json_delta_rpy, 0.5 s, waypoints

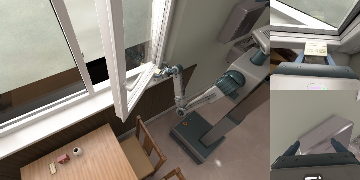R 323 -465 1556, 85 -29 -44, -45 -82 -34, 110. L 555 345 1086, 67 26 -69, 36 -93 0, 57. Camera -18 1076 2074, 46 -38 -80, -63 -78 2

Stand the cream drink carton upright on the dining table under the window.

{"right": {"position": {"x": -0.1, "y": -0.1, "z": 0.0}, "rotation": {"roll": 0.0, "pitch": -0.1, "yaw": 0.0}}, "left": {"position": {"x": -12.4, "y": -2.1, "z": 14.0}, "rotation": {"roll": 0.0, "pitch": 0.1, "yaw": 0.0}, "grip": 0.50}}
